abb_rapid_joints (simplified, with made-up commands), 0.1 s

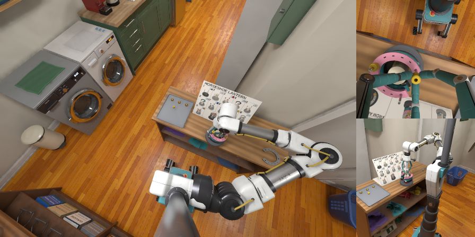R joints 115 53 -104 141 103 -83 18, 397 -155 163, 0 0 -100, 40 92 0, 14, tips 0 -13 199, 12 7 199, -12 6 199. Torso joints 371. Base. Camera 58 6 1014, 40 11 -91, 25 -97 -1
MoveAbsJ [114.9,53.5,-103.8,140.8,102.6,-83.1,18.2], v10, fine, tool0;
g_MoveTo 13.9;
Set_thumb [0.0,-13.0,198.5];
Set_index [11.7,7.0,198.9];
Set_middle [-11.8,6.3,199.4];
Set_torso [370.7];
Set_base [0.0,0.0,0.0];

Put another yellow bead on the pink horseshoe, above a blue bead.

MoveAbsJ [114.7,53.3,-103.8,140.7,102.4,-83.0,18.3], v10, fine, tool0;
g_MoveTo 0.0;
Set_thumb [0.0,-7.4,196.8];
Set_index [4.4,2.8,196.8];
Set_middle [-2.7,1.3,195.4];
Set_base [0.1,-0.1,0.0];
